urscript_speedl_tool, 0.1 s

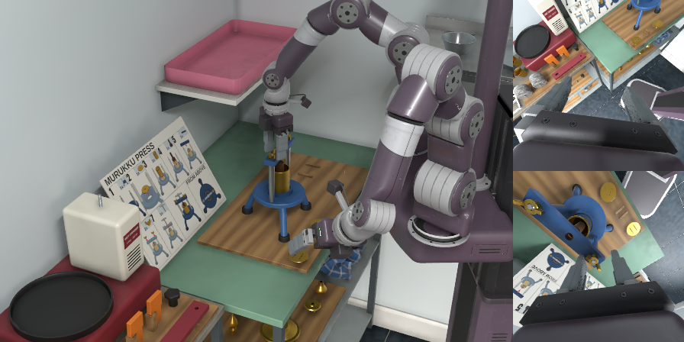R 49 991 1803, -1 100 0, 55 0 -83, 46. L 121 920 1258, -41 73 54, 91 26 33, 94. Base. Camera 1269, 0 50 86, 100 0 0

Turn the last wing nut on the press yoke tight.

speedl(in_tool([-0.017, -0.026, -0.006, 0.02, -0.02, -0.02]), a=5) # right
rq_move(130) # right
speedl(in_tool([0.003, 0.004, -0.001, 0.00, 0.00, 0.00]), a=5) # left
rq_move(0) # left
set_base([0.000, 0.000, 0.00])
